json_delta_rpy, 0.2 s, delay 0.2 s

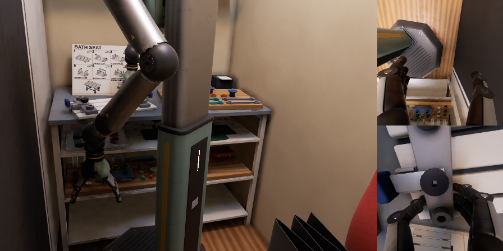R 448 -362 834, 0 -1 -100, 45 89 -1, 50, tips 0 -36 145, 23 31 146, 0 32 146, -23 33 146. L 75 251 671, 0 2 -100, 66 75 2, 126, tips 0 76 145, 23 -74 147, 0 -74 147, -23 -74 147. Base. Camera -645 889 1301, 47 -81 -35, -85 -52 6

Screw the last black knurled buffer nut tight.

{"right": {"position": {"x": -5.4, "y": -3.0, "z": -0.1}, "rotation": {"roll": -0.2, "pitch": -0.1, "yaw": -4.7}, "grip": 0.28}}
